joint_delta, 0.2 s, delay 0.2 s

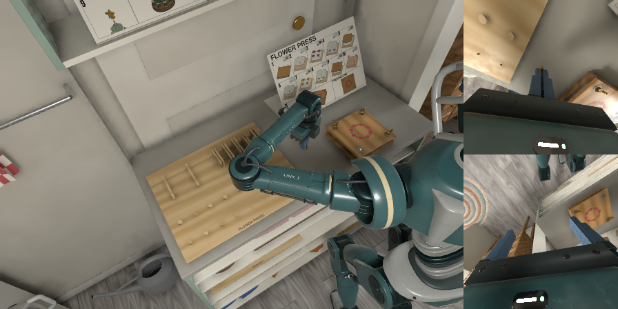R joints 156 51 -111 117 -41 101 -117, 286 -205 321, 0 0 -100, 0 100 0, 110. L joints 91 69 -84 123 -86 95 93, 370 278 95, 1 0 -100, 62 -78 1, 2. Torso joints 344. Base. Camera -301 538 980, 62 0 -79, -15 -98 -12

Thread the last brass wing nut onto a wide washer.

R501500501498501501499500 L528314483544525490899498 T499 B500500500
